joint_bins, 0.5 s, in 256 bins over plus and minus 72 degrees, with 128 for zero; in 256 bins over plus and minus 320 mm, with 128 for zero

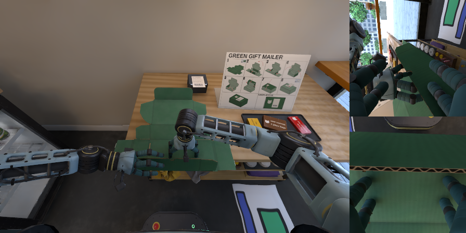R joints 57 25 -79 104 -120 92 164, 392 -36 815, 0 1 -100, -3 100 1, 99, tips 19 -58 131, 19 57 132, -19 57 132, -19 -58 131. L joints 80 73 -124 128 -10 22 59, 306 65 894, 5 -94 -35, -3 34 -94, 59, tips 19 38 131, 19 -38 131, -19 -37 131, -19 39 131. Torso joints 684. Base. Head 0 50. Camera 127 1 1380, 64 0 -77, 0 -100 0

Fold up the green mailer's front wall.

128 128 128 128 128 128 128 223 128 128 128 128 128 128 128 128 128 128 128 128 127 126 130 124 128 131 129 137 128 128 128 128 128 128 128 128 128 128 130 128 128 128 128 128 128 128
